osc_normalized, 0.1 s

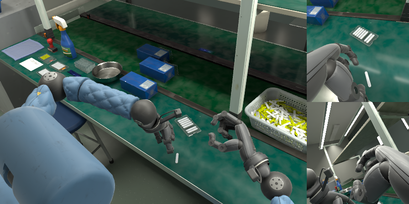R 608 -23 208, -21 97 -14, 80 25 54, 8, tips 17 29 108, 25 64 109, 6 44 75, -13 40 66. L 588 112 62, 0 -40 -91, -69 -66 29, 29, tips 17 -15 108, 27 -77 109, 6 -44 75, -13 -40 67. Camera 95 -333 807, 54 55 -64, 67 -74 -9

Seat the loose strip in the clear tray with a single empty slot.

[-0.001, -0.021, 0.011, 0.000, 0.000, 0.000, 0.83, 0.000, 0.000, 0.000, 0.000, 0.000, 0.000, 0.000, 0.000, 0.000, 0.000, 0.000, 0.000, 0.002, -0.016, -0.030, 0.109, -0.002, -0.021, 0.39, 0.000, 0.000, 0.000, 0.000, 0.000, 0.000, 0.000, 0.000, 0.000, 0.000, 0.000, 0.000]
